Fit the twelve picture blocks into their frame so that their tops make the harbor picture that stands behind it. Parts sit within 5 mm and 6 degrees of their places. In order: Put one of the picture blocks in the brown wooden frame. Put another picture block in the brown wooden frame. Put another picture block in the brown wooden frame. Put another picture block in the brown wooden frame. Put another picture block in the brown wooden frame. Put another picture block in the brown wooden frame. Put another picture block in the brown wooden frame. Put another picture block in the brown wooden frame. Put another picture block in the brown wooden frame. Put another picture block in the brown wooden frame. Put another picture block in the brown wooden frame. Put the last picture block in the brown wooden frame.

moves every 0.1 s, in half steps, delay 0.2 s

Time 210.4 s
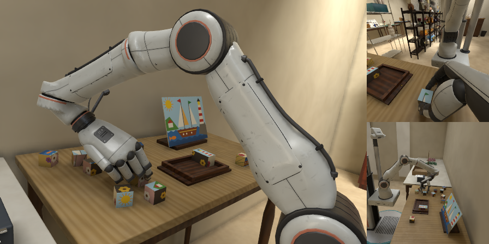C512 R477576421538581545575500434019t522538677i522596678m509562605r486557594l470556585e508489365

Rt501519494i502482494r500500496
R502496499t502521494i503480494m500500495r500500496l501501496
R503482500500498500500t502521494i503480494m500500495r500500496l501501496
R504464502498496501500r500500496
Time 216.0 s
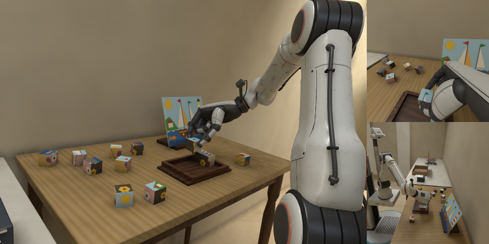C512 R520562467457581461433500574018t522540676i522595677m509564589r486560580l469559573e563475373

hold
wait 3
R499498498
R497498497
hold
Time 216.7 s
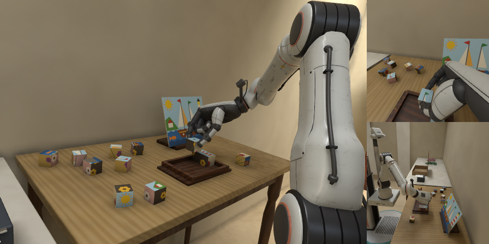C512 R520561467457581459432500573018t522540676i522595677m509564589r486560580l469559573e563476375

hold
hold
R500518497
R503536497
R503542500
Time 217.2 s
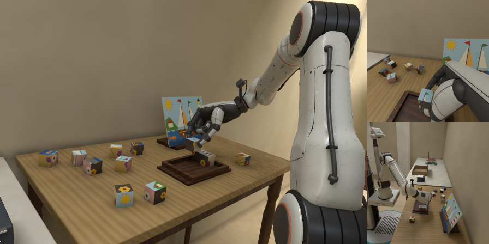C512 R520562466457581460432500573018t522540676i522595677m509564589r486560580l469559573e563476375

R501538504
R501532507
R501524507
R501514507
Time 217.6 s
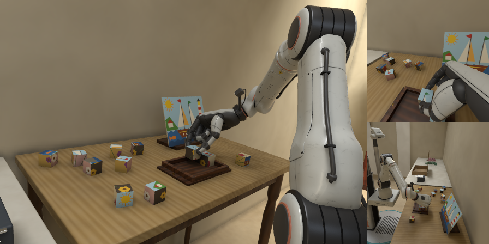C512 R520571467457581459432500573018t522540676i522595677m509564589r486560580l469559573e564478380

R500508503t502516496i502485496
R500502500t501505499i501495499
Rt500499500i500501500
Rt500499500i500501500
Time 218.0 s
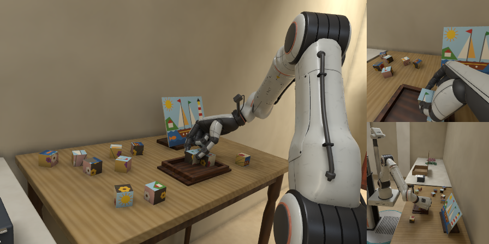C512 R520574469457581459432500573018t522540676i522595678m509564589r486560580l469559573e564479381

Rt500498500i500501500
Rt500498500i500502500
Rt500496500i500503500
R500498500502500499500m500500501r500500501l500500501
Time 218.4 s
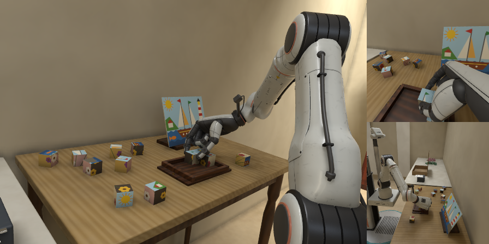C512 R520574469457581459432500573021t522538676i522598678m509564589r486560580l469559573e564479381

Rt500496500m500499507r500498506l500500504
R500498497i499501500m500497510r500498505l500499505
Rt500498500i499501500m500498511r500496506l501497508
Rm500500508r500497505
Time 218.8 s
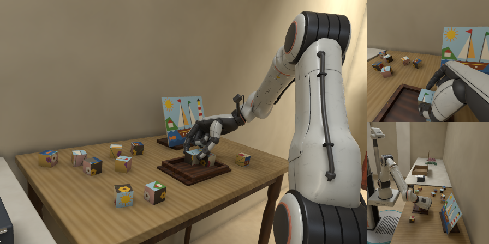C512 R520574469457581460432500573026t522534676i522600678m509563591r486560582l469559574e564479381

Ri500501500m500500503r500498504l500499503
Rm500501503r500500503l501500502
Rt500499500r500500503l501500502
R499496498r500501502
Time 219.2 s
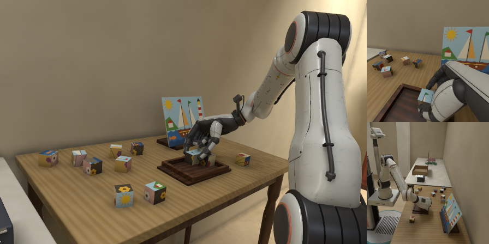C512 R520574469457581460432500573028t521532676i522602678m509561603r486556590l469556582e564479381

R499486498503500500500m499500501r500501502l500499502
R495472497504500499500t500496500i500504500r500501502
R481456492507500497500t500493500i500506500
R463450489509500492500t500494501
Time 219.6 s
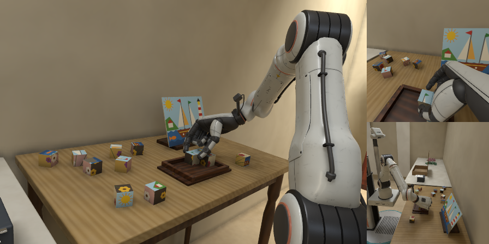C512 R520571469458582461432499573030t521530676i522603678m509562605r486557593l470555585e564478379

R441458484506502488500
R421474479502502486500
R407482477500502484500
R403484478502504486500
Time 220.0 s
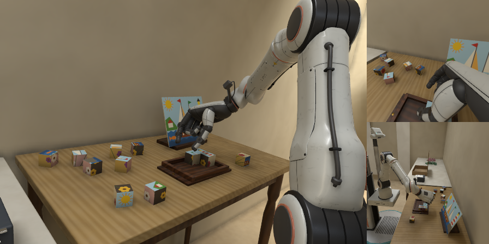C512 R510564466463586465432501574039t521524677i522608678m508562605r486557594l469555585e560474372

R399484476504506489500
R400486475505508491500
R402488474505508493500
R402492474506508495500
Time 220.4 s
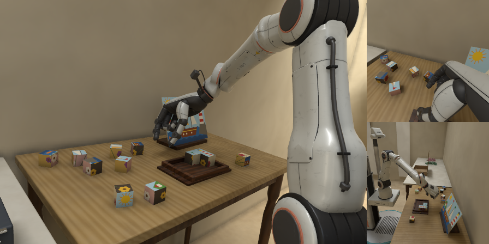C512 R487561461472590467436508576039t521524677i522608678m508562605r486557594l469555585e553472364

R403496475505508496500
R403498475504510499500
R403502475506510501500
R403504475507510502500
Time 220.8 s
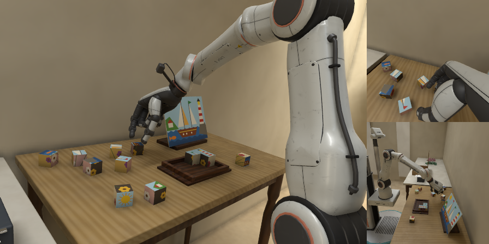C512 R468560457473592470440508580039t521524677i522608678m508562605r486557594l469555585e549471362

R403506475507510505500
R406504476506510508500
R418504478505510509500
R432504483503510507500
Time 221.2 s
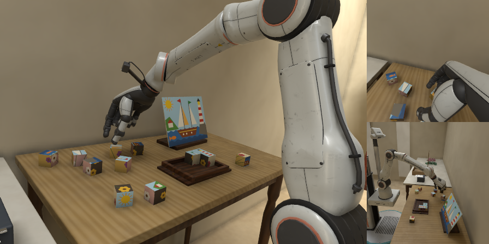C512 R444561452470592477446504584039t521524677i522608678m508562605r486557594l469555585e542472361

R454504488502506506500
R474502493
R489500496501502504500
hold
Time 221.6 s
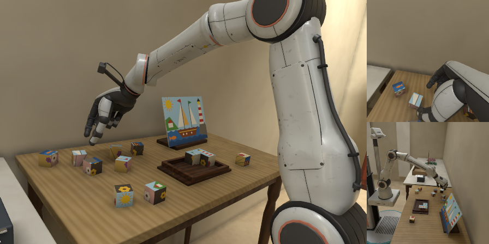C512 R432562449466592480450500587039t521524677i522608678m508562605r486557594l469555585e539473361

hold
hold
hold
hold
R504498499
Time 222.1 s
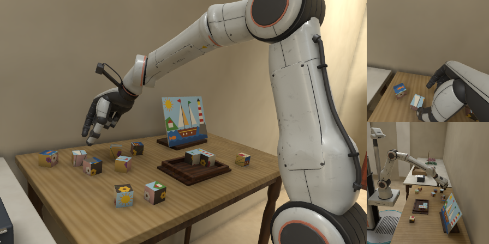C512 R431562449464591480451500587039t521524677i522608678m508562605r486557594l469555585e539473361

R506498501
hold
hold
hold
R493520495
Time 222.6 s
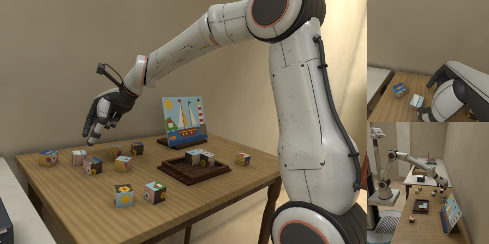C512 R432562449464591480451500587039t521524677i522608678m508562605r486557594l469555585e539473361

R486542488t500503500i499498500
R482554487t500505499i500498500l501500499
R483546488500500500500t501511498i501492499m500500497r500501497l501501497
R488536492t500504500i500496500m500500501r499500500l501500500
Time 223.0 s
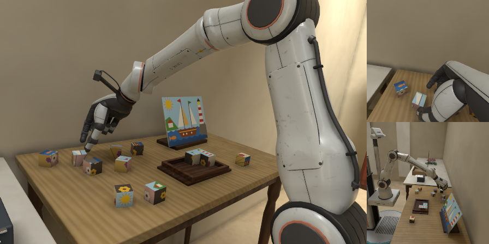C512 R429570448464591480451500587036t521527677i521607678m508562605r486557594l470555585e536474363

R492526493i500497501r500500501l500500501
R496512495t500503500i500496500m500500501r500500501l500500501
Rt500499500i499499500m500501500
Rt500499500i499499500
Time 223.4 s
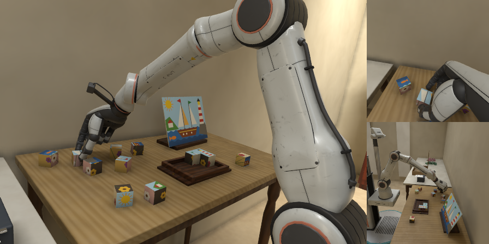C512 R427576446465591480451500587028t521532676i522602678m508561605r486557594l470555585e534476364

Rt500501500i499498500m500500501
Rt500508500i500491500
Rt500511500i500487500
Rt500501500i500497499
Rt501507498i501492497m500500498r500500498l500500498
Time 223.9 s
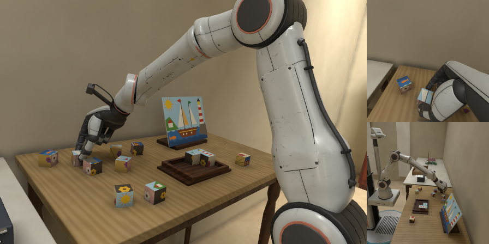C512 R427576446465591480451500587020t521537676i521597678m509561605r486557594l470556584e534476364

Rt501516496i502484495m500499495r500500496l501500496
R502496499t502522494i503481494m500500495r500500496l501501496
R502482499i503481495m500500495r500500496l501501496
R504462499500502500500i503480495m500500495r500500496l501501497
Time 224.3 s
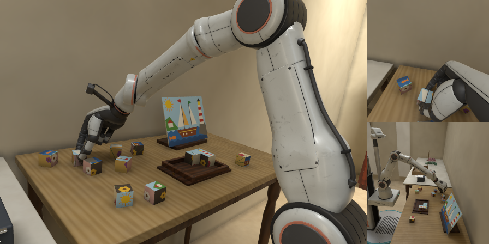C512 R427576446465591480451500587018t521538676i522594677m509561603r486557591l470556582e534476364

R513440500500508500500t502521495m500500496r500501496l500501497
R523428500500516500500t502520495m500500496r500501496l500501497
R533442499500524500500m500500496r500501496l500501497
R540466499500530500500m500500496r499501496l500501497
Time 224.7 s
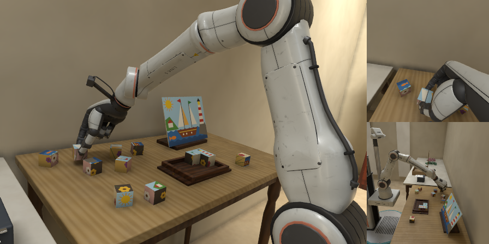C512 R428567446464591481454500589017t521539676i522594678m509561596r486558585l470557577e538473360

R544486498499534498500m500501496l500501497
R547492498499536498500r499502498
R547496498502536499500m500502498r500502498
R547496501502536499500
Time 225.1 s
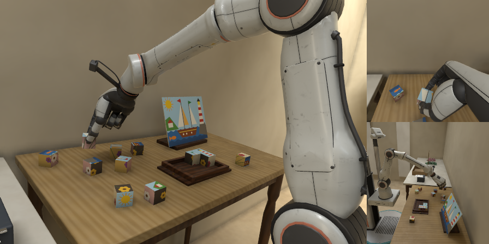C512 R437560447460591490476500597017t521539676i522594678m509562591r486558581l469559573e544470352

R547494501500538497500
R548494500499538498500
R548494500500538497500
R548494500500538497500
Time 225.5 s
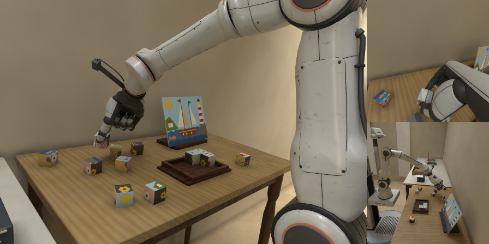C512 R445560447459591500500500600018t521539676i522594678m509564589r486560580l469559573e548469348

R546496499499538498500
R548496500499538498500
R547496498500538497500
R547498498500540497500
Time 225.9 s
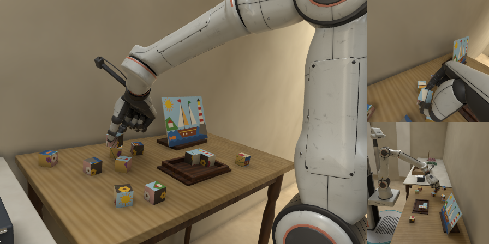C512 R457558448460591513532500595018t521539676i522594678m509564589r486560580l469559573e551468344

R547500501499540498500
R547500501499538498500
R546498499499538498500
R546500499499538498500
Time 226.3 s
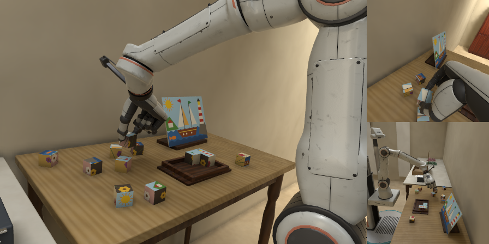C512 R465557449465591523555500584018t521539676i522594678m509564589r486560580l469559573e551468344

R545500502499538498500
R545502502499538498500
R547502501499540498500
R545504502499540498500
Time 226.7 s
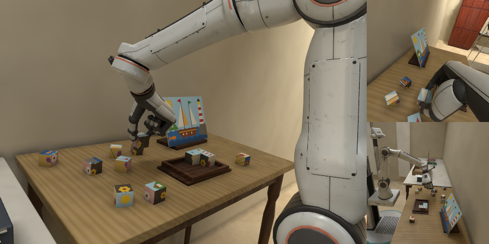C512 R477557449473591532578501563018t521539676i522594678m509564589r486560580l469559573e548468345

R545502502499538498500
R544504501499538498500
R544504501499538498500
R545506502499538498500
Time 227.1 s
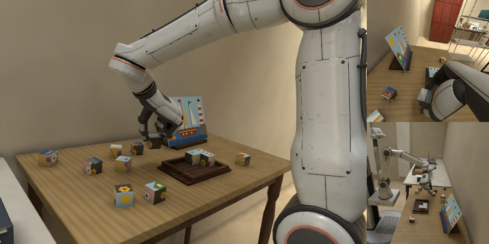C512 R487557450483591538592501538018t521539676i522594678m509564589r486560580l469559573e545469348

R547506504499540498500
R547506504499540498500
R544506503499538498500
R544506503499538498500
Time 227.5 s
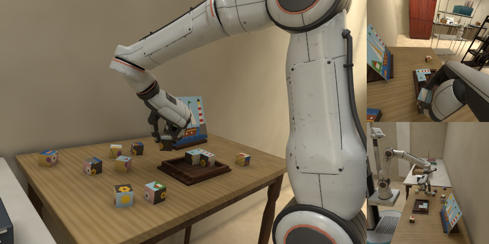C512 R497558451495591541600501510018t521539676i522594678m509564589r486560580l469559573e541470353

R545506502499538498500t503521494r499501499
R547504504500538500500
R545504505500538500500
R545504505499538498500
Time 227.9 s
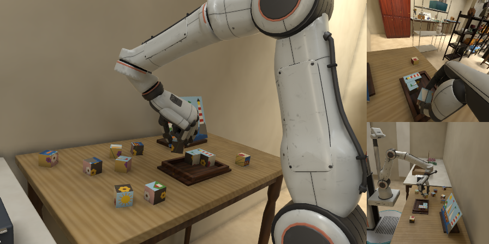C512 R506559451506591541599500485018t522539676i522594678m509564589r486560580l469559572e539472357

R545504505499538498500
R545504505500538500500
R545504505500538500500
R544504503499536498500
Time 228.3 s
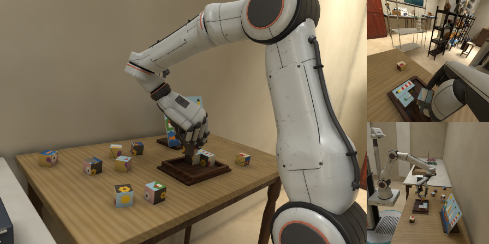C512 R516560452517591537591500458018t522539676i522594678m509564589r485561579l469559572e537474363

R541502503499534498500
R534500504500530500500
R525500503500520500500
R516500500500512500500
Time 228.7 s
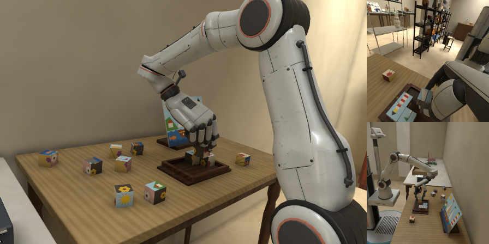C512 R526561453527591530574500432018t522539676i522594678m509564589r485561579l469559572e537477371

R508498501
hold
hold
hold
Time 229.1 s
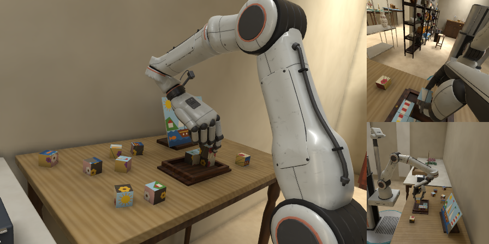C512 R529561453529591528568500427018t522539676i522594678m509564589r485561579l469559572e537478372

hold
hold
R500498497
hold
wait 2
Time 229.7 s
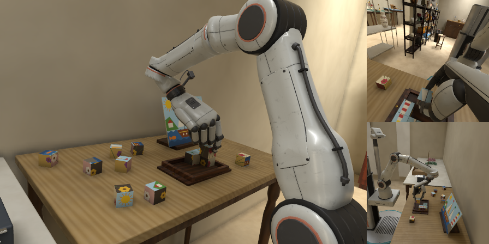C512 R529561453530591528568500427018t522539676i522594678m509564589r485561579l469559572e537478372

R500518500
R500536503
R501544504
R504540505
R507532502500498500500
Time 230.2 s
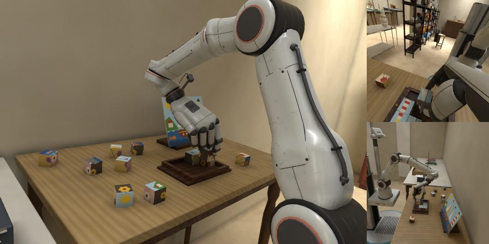C512 R529565453530591528568500427018t522539676i522594678m509564589r485561579l469559572e536478373

R507522502
R504512502
R504508502t502515496i502484496
Rt500505499i500495499
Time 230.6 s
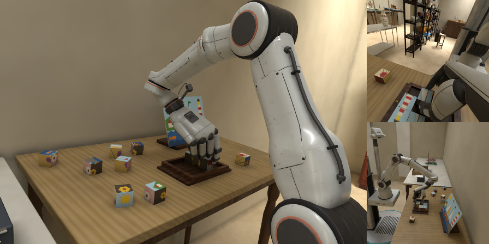C512 R530573455530591528569500427018t522539676i522594678m509564589r485561579l469559572e535480376

Rt500499500i500501500
Rt500499500i500501500
Rt500499500i500501500
Rt500498500i500502500
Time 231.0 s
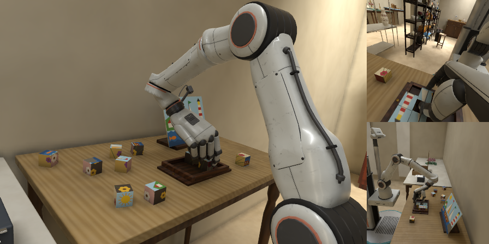C512 R530574455530591528569500427021t522537676i522597678m509564589r485561579l469559572e535480376

Rt500495500i500505500m500499502r500499502l500499502
Rt500494500m500499508r501496504
Rm500499508r500498508l501498507
Rm500500509r500499506l501499505
R502498499501500502500m500500508r500500504
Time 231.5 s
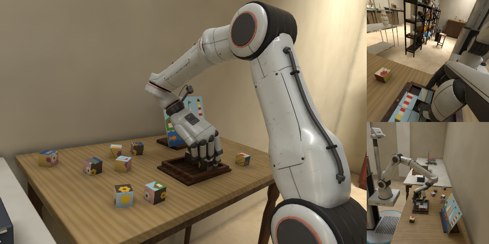C512 R530574455530591528569500427028t522532676i522601678m509562595r486558583l469558575e535480376

R505496496509500508500m500500503r500500503l501498504
R505490493518500516500t499500501m500500503r500500503l501498504
R507486492524500524500m500500503r500500503l501499504
R507486492527500527500r500500503
